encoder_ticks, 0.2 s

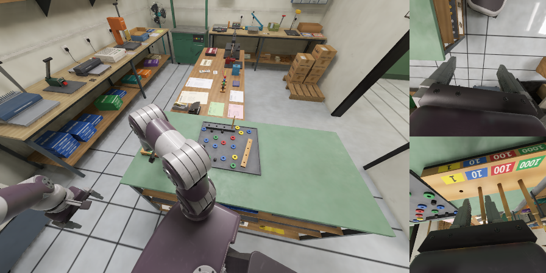R joints 21 8 63 84 -80 27 130, 398 -424 113, 13 -53 -84, 97 24 0, 34. L joints -25 30 3 102 0 45 31, 435 13 212, 0 0 -100, -11 99 0, 94. Torso joints 751. Base. Head -65 50. Camera -24 -71 803, 27 -58 -77, -90 -43 0
2283,2134,2765,3007,1133,2357,3526,34,1763,2394,2082,3207,2051,2556,2405,94,751,0,0,2048,1311,2617

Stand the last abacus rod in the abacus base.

2370,2118,2677,3119,1200,2281,3381,34,1762,2395,2082,3206,2051,2556,2406,94,751,0,0,2048,1312,2617
